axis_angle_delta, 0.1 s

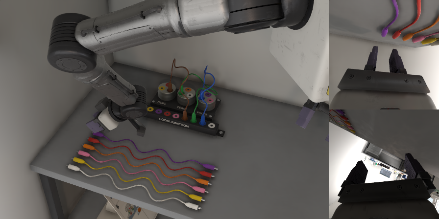R 126 -67 983, -36 61 -71, -31 -79 -52, 94. L 418 473 903, 45 57 -68, -78 62 0, 31. Base. Camera -582 568 1827, 71 -22 -66, -29 -96 0

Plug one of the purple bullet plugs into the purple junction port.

right position: 0.0 0.0 0.0
left position: 0.0 0.0 0.0; rotation: 0.96 -0.28 -0.06 0.4
base: 0.0 0.0 0.0
